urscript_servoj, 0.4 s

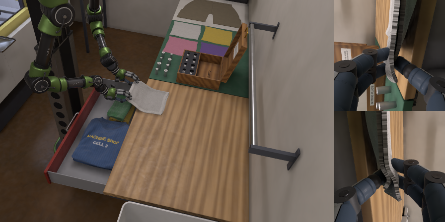R joints -52 -33 104 -33 -46 58, 363 -70 877, 95 20 -22, 22 5 98, 0, tips 0 -6 147, 12 8 147, -12 8 147. L joints -54 -34 104 -37 -51 69, 361 103 877, 97 -5 -22, -22 1 -98, 2, tips 0 13 146, 12 -6 147, -12 -7 148. Torso joints 735. Base. Camera 780 -1331 2128, -9 70 -71, 97 22 9
servoj([-0.9103, -0.5765, 1.8155, -0.5768, -0.8014, 1.0146]) # right
rq_move(255) # right
set_thumb([0.000, -0.006, 0.147]) # right
set_index([0.012, 0.008, 0.147]) # right
set_middle([-0.012, 0.008, 0.147]) # right
servoj([-0.9377, -0.5881, 1.8186, -0.6483, -0.8927, 1.2108]) # left
rq_move(251) # left
set_thumb([0.000, 0.013, 0.146]) # left
set_index([0.012, -0.006, 0.147]) # left
set_middle([-0.012, -0.007, 0.148]) # left
set_torso([0.735])
set_base([0.000, 0.000, 0.0000])

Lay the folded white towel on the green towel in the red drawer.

servoj([-0.8247, -0.6221, 2.1387, -0.2669, -1.1602, 0.6721]) # right
set_thumb([0.000, 0.023, 0.129]) # right
set_index([0.012, -0.013, 0.136]) # right
set_middle([-0.012, -0.014, 0.136]) # right
servoj([-0.8606, -0.6304, 2.1399, -0.3413, -1.2136, 0.8766]) # left
rq_move(255) # left
set_thumb([0.000, -0.016, 0.131]) # left
set_index([0.012, 0.016, 0.136]) # left
set_middle([-0.012, 0.016, 0.136]) # left
set_base([0.000, 0.000, 0.0002])
